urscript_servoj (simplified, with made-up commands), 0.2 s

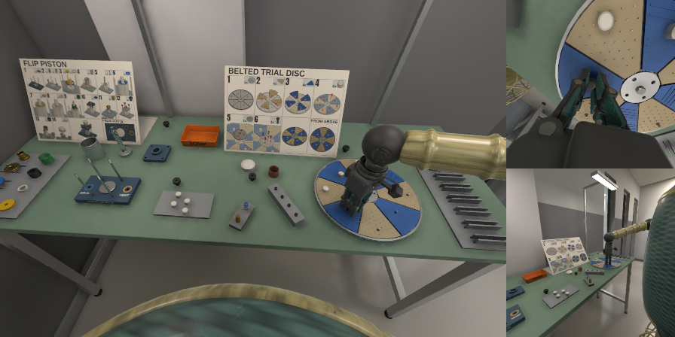R joints 105 48 69 127 -88 -76 27, 574 -140 41, 0 0 -100, 77 -64 0, 14. Torso joints 605. Base. Head 17 47. Camera 127 22 603, 66 20 -73, 29 -96 0
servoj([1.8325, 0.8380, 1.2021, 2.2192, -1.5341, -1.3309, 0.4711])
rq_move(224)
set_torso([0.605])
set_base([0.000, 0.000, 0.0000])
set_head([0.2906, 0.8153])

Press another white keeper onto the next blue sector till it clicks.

servoj([1.8319, 0.8374, 1.2022, 2.2191, -1.5341, -1.3299, 0.4712])
rq_move(255)
set_head([0.2893, 0.8151])
